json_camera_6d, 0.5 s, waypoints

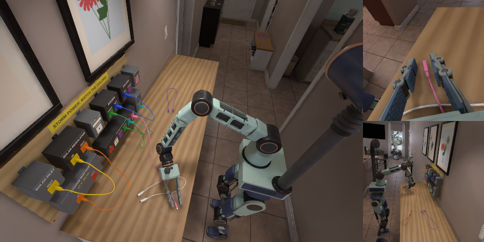R -29 416 931, 24 96 -17, -94 18 -27, 30. Base. Camera 992, 7 -70 -71
{"arm": {"position": [-0.029, 0.416, 0.931], "rotation": [0.231, -0.220, -0.948, -0.944, 0.185, -0.273], "gripper": 0.030}, "base": [0.000, 0.000, 0.000]}

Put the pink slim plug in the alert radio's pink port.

{"arm": {"position": [-0.030, 0.427, 0.942], "rotation": [0.234, -0.219, -0.947, -0.944, 0.181, -0.275], "gripper": 0.030}, "base": [0.000, 0.000, 0.000]}
